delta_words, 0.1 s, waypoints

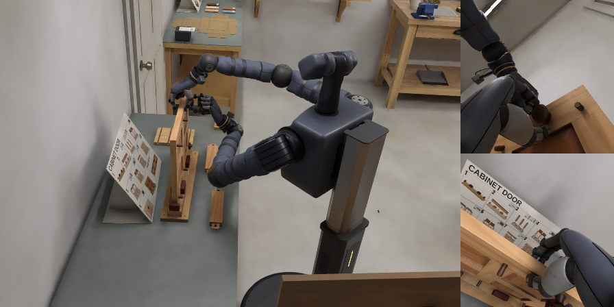R -157 909 1637, 0 100 0, -100 0 2, 18, tips 15 29 124, 24 61 125, 6 61 125, -10 43 56, -22 41 51. L -114 924 1711, -100 -9 3, -9 100 5, 24, tips 15 -20 124, 15 -74 125, 6 -43 73, -10 -40 65, -22 -39 57. Base. Camera 1268, 3 56 82, 100 -5 0

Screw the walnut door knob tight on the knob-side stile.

R right 0 tipaway 0 close 15t501512497i499495498m500495498r500499500l501500501 L right 1 up 1 tipaway 13 cw 1 tipright 1 close 1t500500500i500501500m500500501r500500501l501500501 B500500500
